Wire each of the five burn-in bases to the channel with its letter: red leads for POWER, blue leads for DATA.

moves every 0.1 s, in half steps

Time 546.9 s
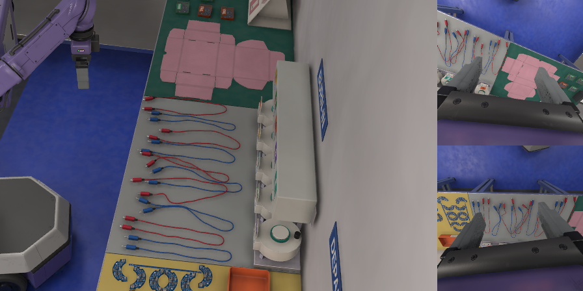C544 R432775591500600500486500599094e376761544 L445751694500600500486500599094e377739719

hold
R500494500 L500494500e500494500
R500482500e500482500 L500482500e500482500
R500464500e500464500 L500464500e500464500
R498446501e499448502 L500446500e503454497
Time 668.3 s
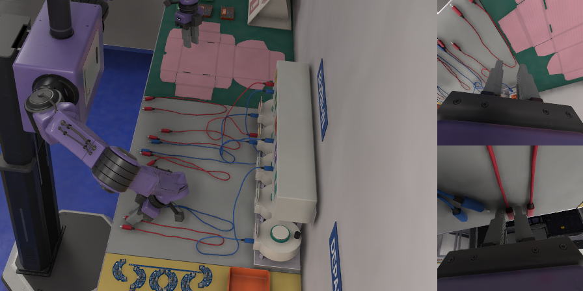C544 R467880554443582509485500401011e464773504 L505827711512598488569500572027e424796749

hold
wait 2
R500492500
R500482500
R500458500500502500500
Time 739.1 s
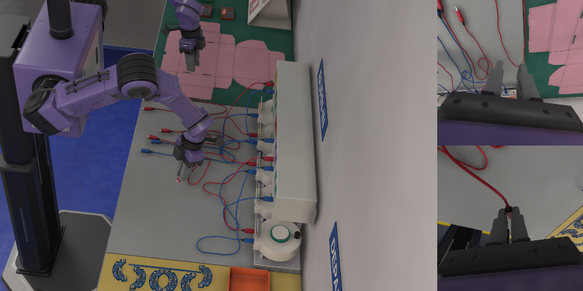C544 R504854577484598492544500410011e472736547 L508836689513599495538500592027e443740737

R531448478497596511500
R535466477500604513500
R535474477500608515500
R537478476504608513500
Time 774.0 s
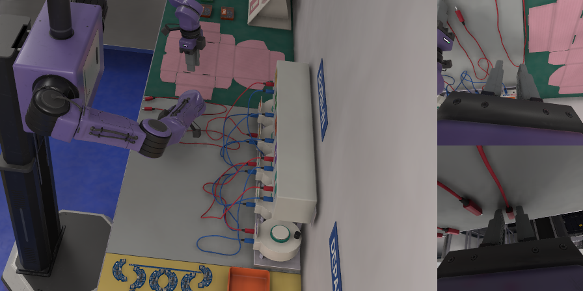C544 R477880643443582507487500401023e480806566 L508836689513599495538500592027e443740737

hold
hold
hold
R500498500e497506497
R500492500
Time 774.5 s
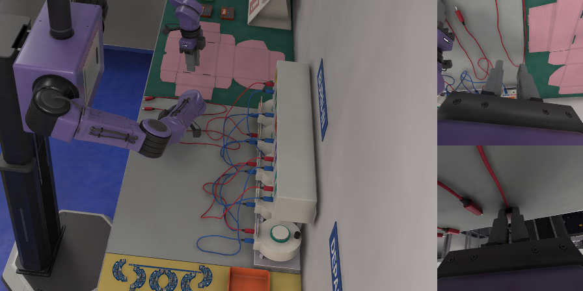C544 R477880643443582507487500401011e480806566 L508836689513599495538500592027e443740737

R499480498
R501456498500502500500
R503432495500506500500
R511420486500520500500
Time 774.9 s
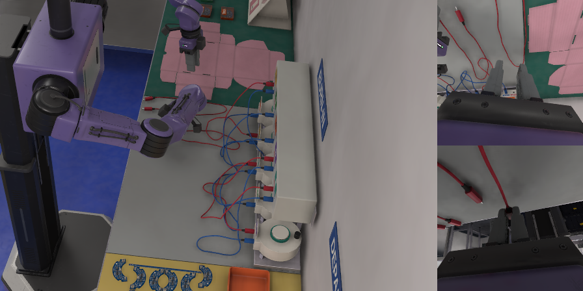C544 R478872643444582508485500401011e482803563 L508836689513599495538500592027e443740737

R521422471501536502500e516458420
R536440452501562502500e504472382
R551458435501582502500
R562472421501600502500
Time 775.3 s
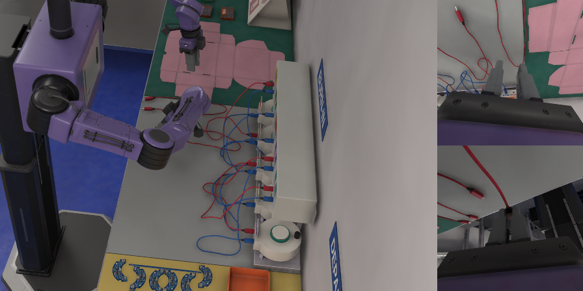C544 R482863637449582524457500410011e483797546 L508836689513599495538500592027e443740737

R568476413501608502500e460472339
R571476410500612500500e448468348
R573478407500612500500e437464360
R574478407500612500500e432460376
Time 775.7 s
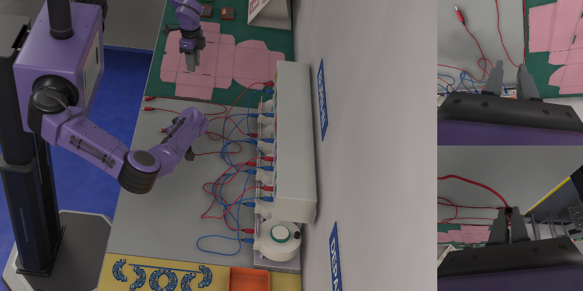C544 R496859620478582552408500461011e476791520 L508836689513599495538500592027e443740737

R576478404502612499500e431456395
R577478400502612499500e432454412
R578476397500612500500e433458424
R577476396501612502500e440466441
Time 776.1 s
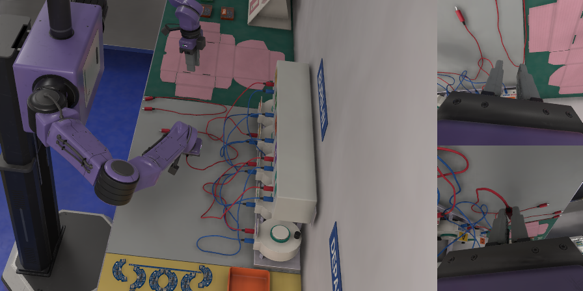C544 R509855603515582555403500525011e464784504 L508836688513599495538500592027e443740737

R579476395501612502500e449478455
R590478396500612500500e467488472
R603480398500614500500e486498489
R617484411499614498500
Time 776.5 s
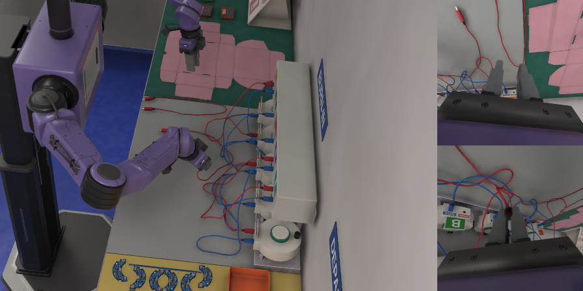C544 R524851585545582536438499579011e457781498 L508836688513599495538500592027e443740737

R624488425499612498500
R622494447498604499500
R615500466498592499500
R594514480498568499500e565510570
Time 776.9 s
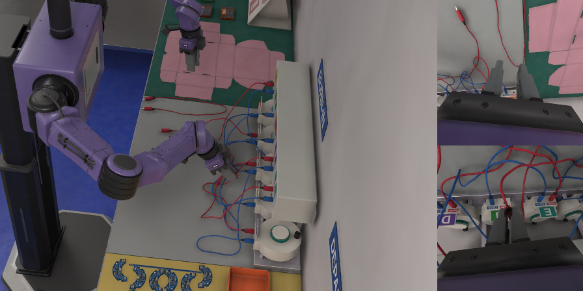C544 R544851576557582505492500600011e466781505 L508836689513599495538500592027e443740737

R572532489499544498500e549522560
R544556495500524500500e529536541
R524574497
R508580500
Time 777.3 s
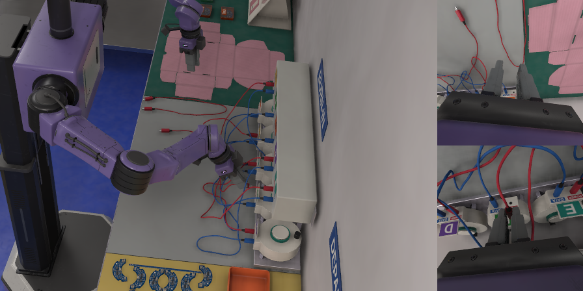C544 R552860575557582496508500600011e472785514 L508836689513599495538500592027e443740737

R502576501
R499554502
R499532502
R498514501
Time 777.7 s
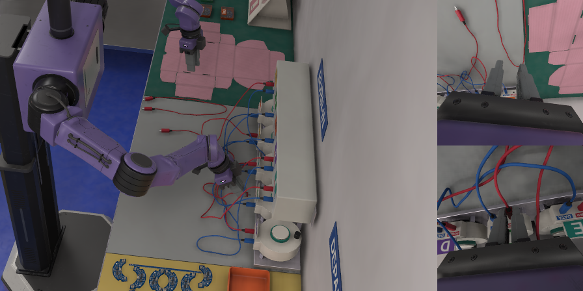C544 R552868575557582496507500600011e473790516 L508836689513599495538500592027e443740737

hold
hold
R500500500
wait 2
R502500499
R506500498
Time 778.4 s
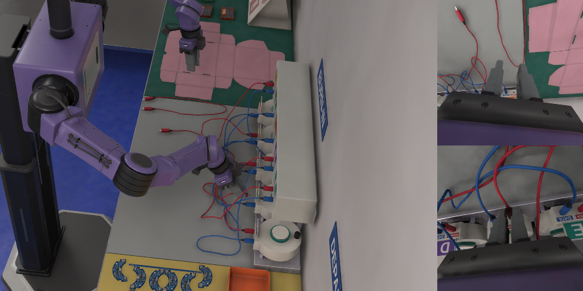C544 R552869575557582496507500600011e474790516 L508836689513599495538500592027e443740737

R512500498
R518500499
R521500500
R518500499
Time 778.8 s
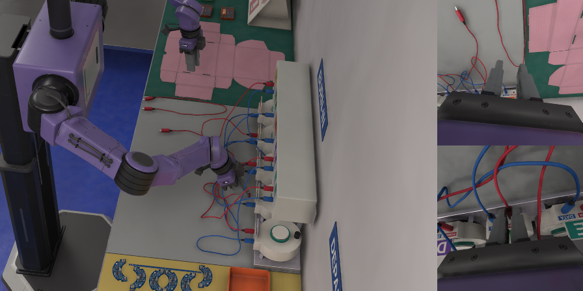C544 R554869575557582496507500600011e474790518 L508836689513599495538500592027e443740737

R520500498
R520500498
R526498496
R532498497
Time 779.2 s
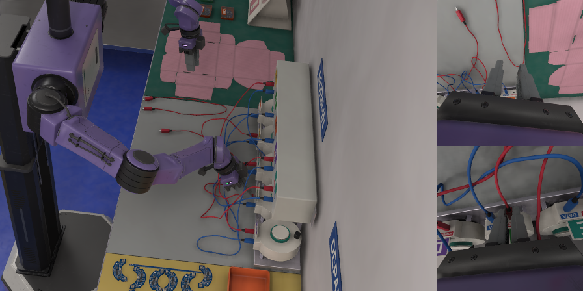C544 R557869575556583496507500600011e475790519 L507835688513599495538500592027e443740737

R536500495500500492500e502510508
R538500495500500487500
hold
R530500495500500492500
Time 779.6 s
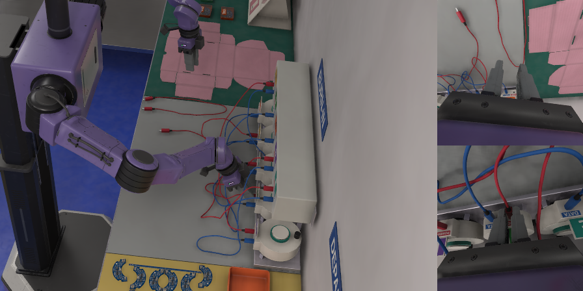C544 R558869575558582496507500600011e475791520 L507835689513599495538500592027e443740737

hold
hold
hold
hold
R514500498499500496500
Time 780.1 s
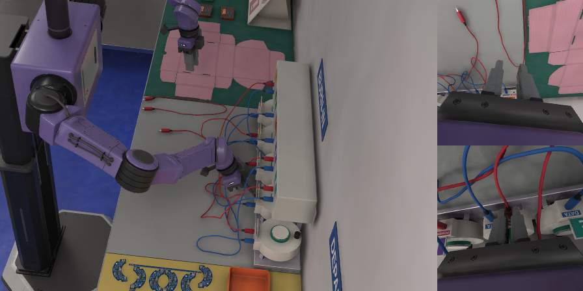C544 R558869575557582496507500600011e476791520 L507835689513599495538500592027e443740737

R504498499500500500500
R502498499
R502498499500500500515
hold
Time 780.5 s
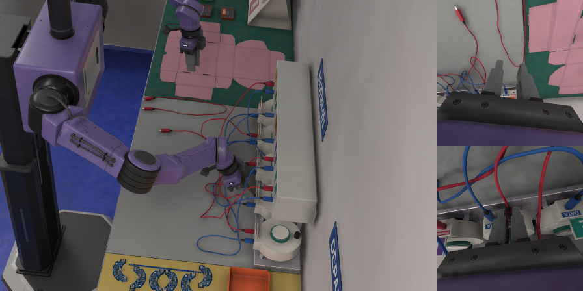C544 R558869575557582496507500600012e476790519 L508836689513599495538500592027e443740737

hold
hold
hold
hold
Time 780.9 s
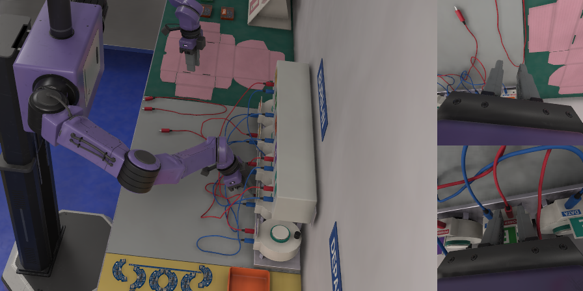C544 R559869575557582496507500600026e476790520 L508836689513599495538500592027e443740737

hold
hold
R498500501
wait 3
R500492500
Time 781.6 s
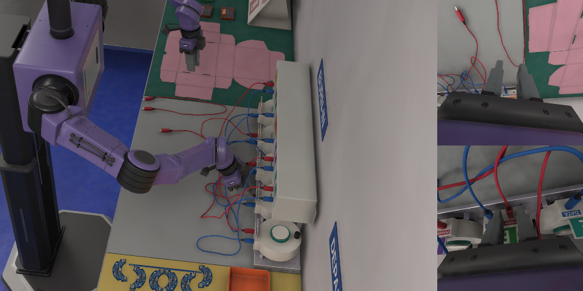C544 R558869575557582496507500600026e475790519 L508836689513599495538500592027e443740737

R498482501
R490460501
R477442501e488474474
R452434502e481472464
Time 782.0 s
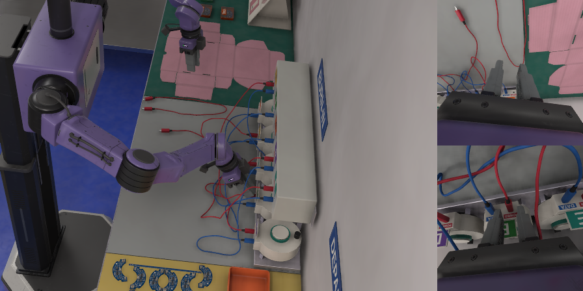C544 R557864575557582496507500600026e475788518 L508836689513599495538500592027e443740737

R430442504
R412456505
R402468506500500500494
R392476507e467490460
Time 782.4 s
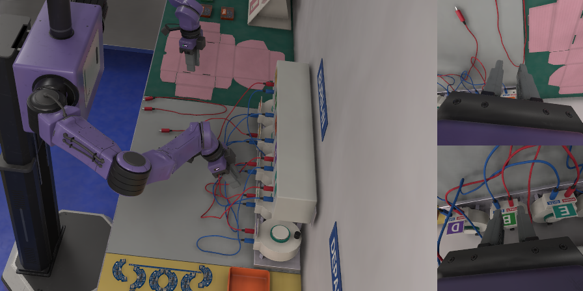C544 R546856575558582496507500600026e470783510 L508836689513599495538500592027e443740737

R388480508
R392484507
R408486507
R435490505
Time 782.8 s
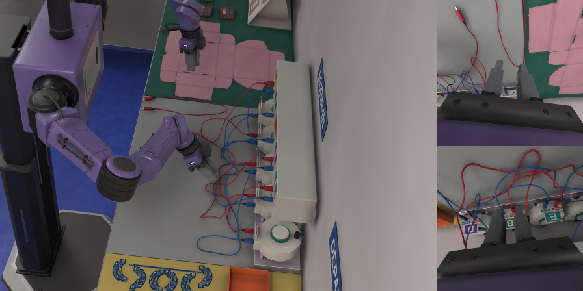C544 R526852577558582496506500600020e465782504 L508836689513599495538500592027e443740737

R463494503
R484498501
R494500500
hold
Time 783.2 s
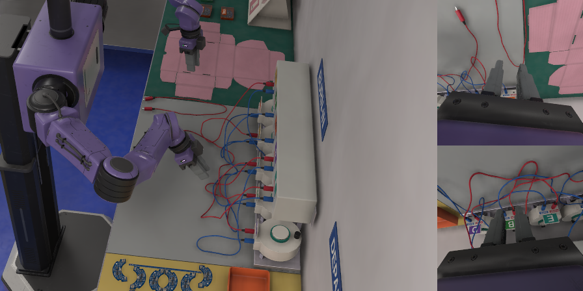C544 R521851577558582496507500600020e464781503 L508836689513599495538500592027e443740737

hold
hold
R499498496 L511502501505506488500
R497496489501498502500 L525504499508512477500
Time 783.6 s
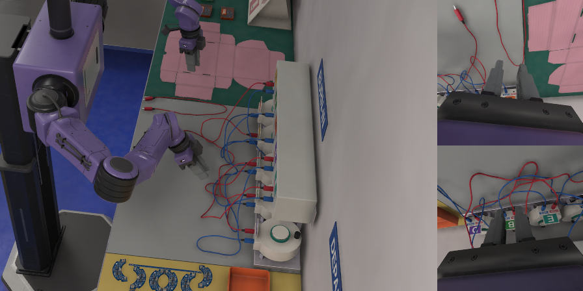C544 R521851577557582496507500600020e464781503 L509836689516599496540498592027e443740737

R487490470502492506500 L538506495512522465500
R476482449501484510500e436492448 L542504487513528459500e506492492
R465472419500476515500 L546504480513536454500
R454464395499470519503 L547502469512544450500
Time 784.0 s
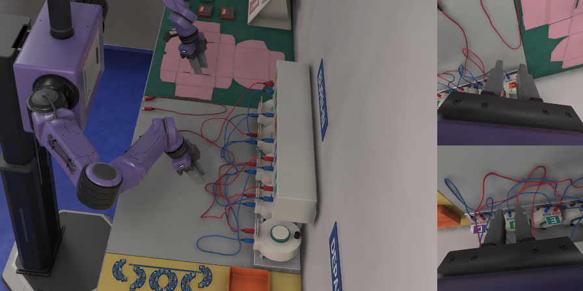C544 R517848568552585502497500600020e455780496 L516837687538592498552480583027e444739735

R447458378498464521500 L544502458510554449500e515502495
R441456373497462524505 L538504445508564452500e516516504
R440454370495460525500 L528506433505574455500e517522507
R440454368493462525500 L518510421503580461500e517536516
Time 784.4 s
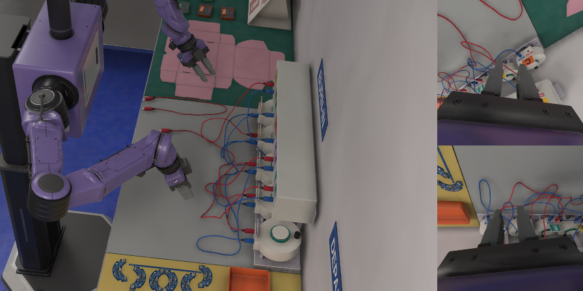C544 R507840546539591510475500597026e428778485 L522838677559579484570460559027e447740735

R441454365492462523500 L503518412501588468500e524532510
R441454365490462524500 L487526406501596477500
R442456367490460524500 L468534405504602484500
R445456370490462522500 L450542409506606492500
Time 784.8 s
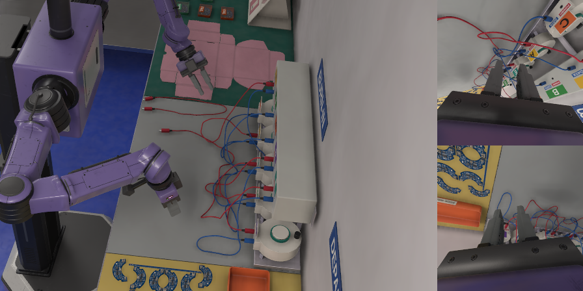C544 R497833524525596512454500589026e408781483 L520842662551572453585449514027e452745736

R452462387489468520500 L434550419511606501500
R462470409490474516500 L423558431514606511500
R475480438493484511500 L415562446519604515500
R487490464496490507500 L411564462525602520500
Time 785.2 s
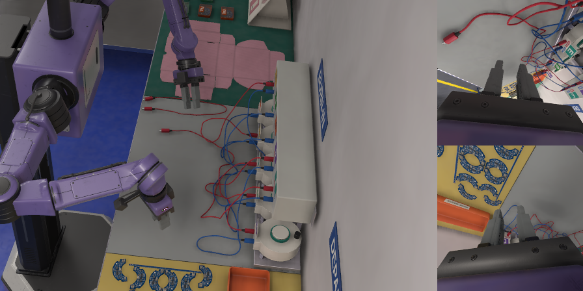C544 R491828509516598511442500582026e402782484 L507851650513579440579454458027e465742725

R495494483 L415562480529598521500
L419558495533594521500
L429554507535586519500
L438550516536580516500
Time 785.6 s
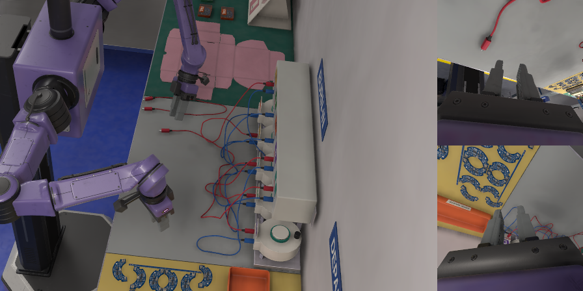C544 R491827508514598511441500581026e402782484 L494861649475588459548474416027e478740704

L450544521535570512500
R498500501 L461538524534564509500
L473530523531554505500
L483524522526544503500
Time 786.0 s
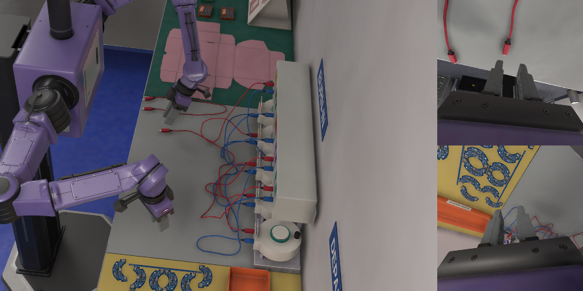C544 R491827508514598511441500581026e402782484 L487868653461591489514494401027e484741685

L489514514518528503500
hold
L499502502
hold
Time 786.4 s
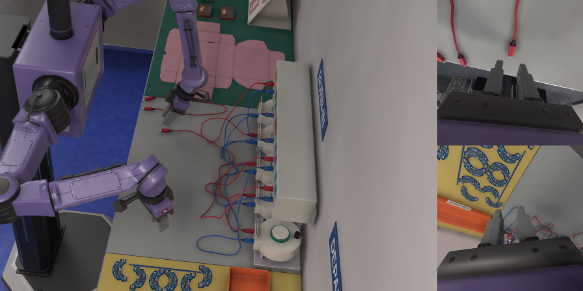C544 R491827508514598511441500581026e402782484 L487869654459591498505500400027e485742678

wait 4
L499500498
hold
hold
hold
L500504500499500504497
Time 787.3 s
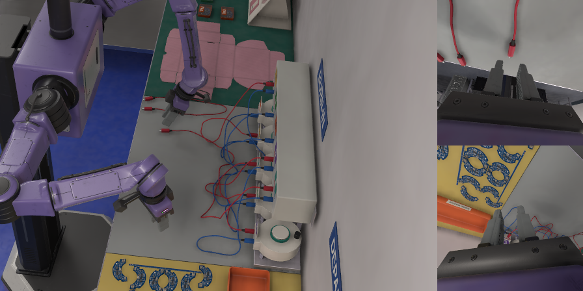C544 R491827508514598511441500581026e402782484 L487869654459591498506500400027e485742678

L501514502500498513500
L502524501498496521496
L504536501499494525500
L504542501499494525500
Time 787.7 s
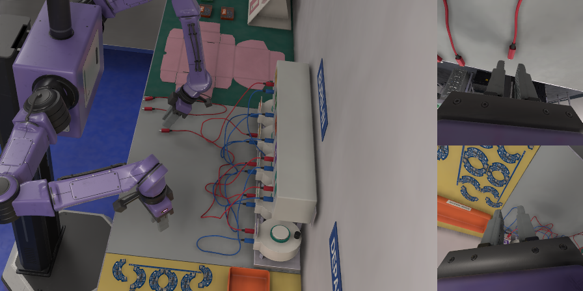C544 R491827508514598511441500581026e401782484 L487872654450587496507500400022e488748680

L502544499499496519500
L500538500499498511500
L500526500
L500516500
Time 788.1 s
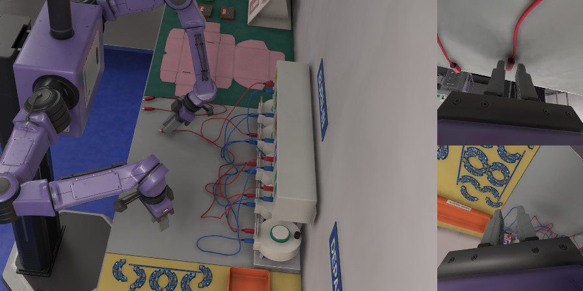C544 R491827508514598511441500581026e402782484 L487879654443582495509500400022e492758680

hold
L500502500500500500478
hold
hold
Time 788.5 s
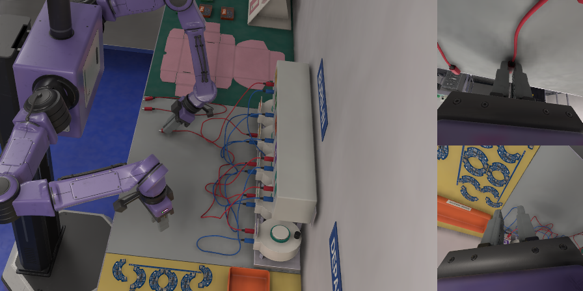C544 R491827508514598511441500581026e402782484 L487880654443582495509500400011e492758680

hold
hold
Le501508525
Le501518554
Le501530579
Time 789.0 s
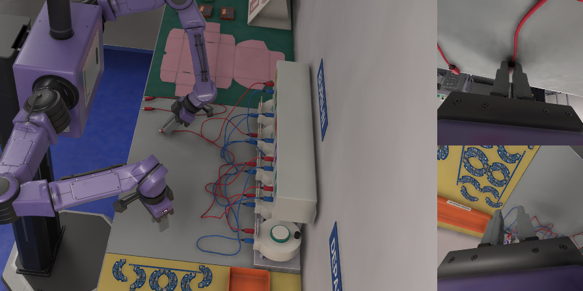C544 R491827508514598511441500581026e402782484 L487880654443582495509500400011e492760683

Le497540588
Le492548592
Le487554589
L500500500e483560584
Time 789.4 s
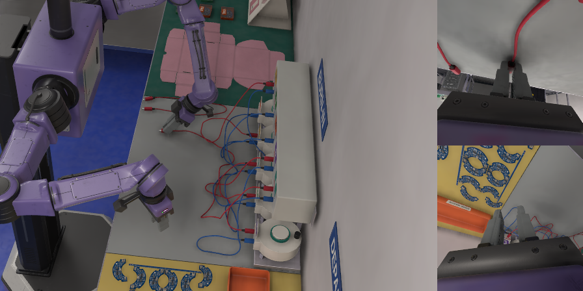C544 R491827508514598511441500581026e401782484 L487880654443582495509500400011e491767698

Le479562577
Re500494500 Le476570572
Le471576565
Le466576562
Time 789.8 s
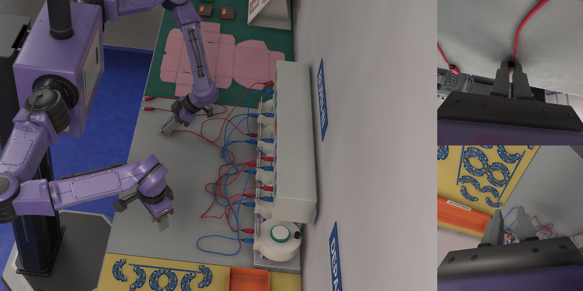C544 R491827508514598511441500581026e401782484 L487880654443582495509500400011e488778711

L501498502e472556546
L501490502
L500468500
L499440498
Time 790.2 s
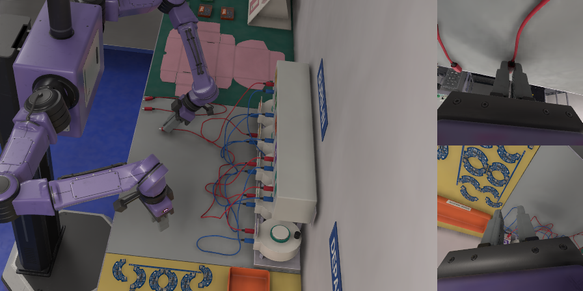C544 R491827508514598511441500581026e401782484 L487877654443582495509500400011e484785717

L503410497500496500500
R500500500 L509386495500488500500e481442529
L526380490500468500500e472444538
L543386483499448502500
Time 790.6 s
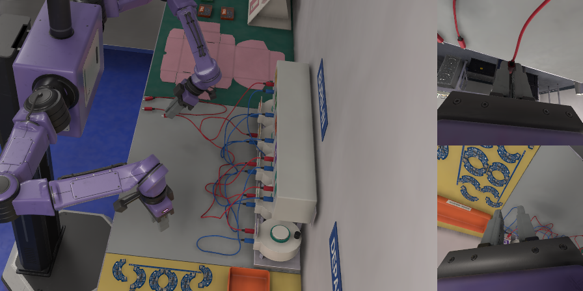C544 R491827508514598511441500581026e402781484 L490859653445583489520500402011e481775721

L564410477499424502500
L581432470499406502500
L593454468500396500500
L597466469500392500500
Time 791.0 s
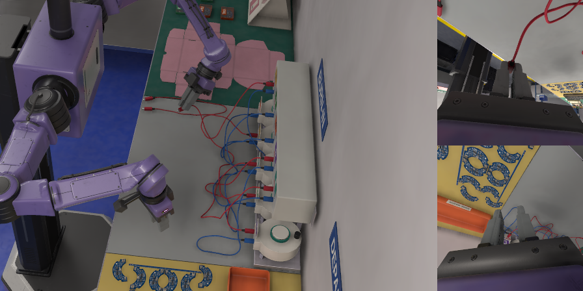C544 R491827508514598511441500581026e402782484 L503848648457582462567500426011e476770727

L600470470500390500500e473490527
L603472474499390498500
L603470475499390498500
L604470477499390498500
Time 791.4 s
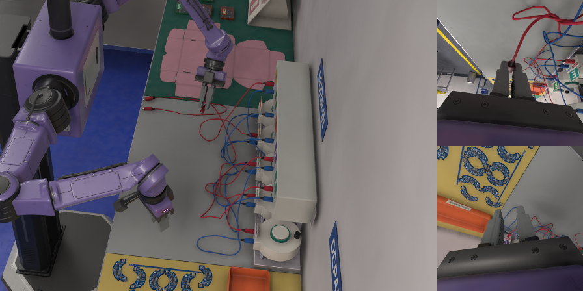C544 R491827508514598511441500581026e402782484 L518843644484582446596500472011e472767730

L604470479499390498500
L603472480499390498500e507430469
L603472482499390498500
L602470484499390498500
